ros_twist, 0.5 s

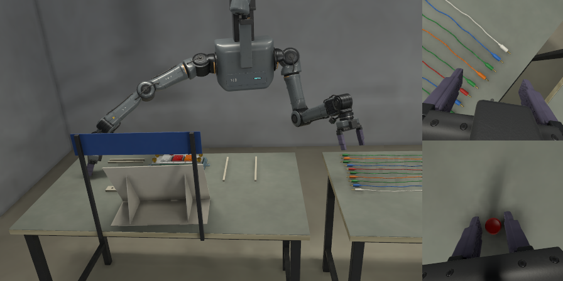R 294 -906 25, 11 -39 -91, -96 -28 0, 38. L 553 434 187, 39 15 -91, 34 -94 0, 94. Base. Camera 2117 -220 958, -91 0 -40, 3 100 -7

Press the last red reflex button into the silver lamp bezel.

right_twist: {linear: {x: 0.001, y: 0.001, z: 0.001}, angular: {x: 0.01, y: 0.00, z: 0.00}}
right_gripper: {position: 0.016}
left_twist: {linear: {x: 0.000, y: 0.000, z: 0.000}, angular: {x: 0.00, y: 0.00, z: 0.00}}
left_gripper: {position: 0.094}
cmd_vel: {linear: {x: 0.000, y: 0.000}, angular: {z: 0.000}}
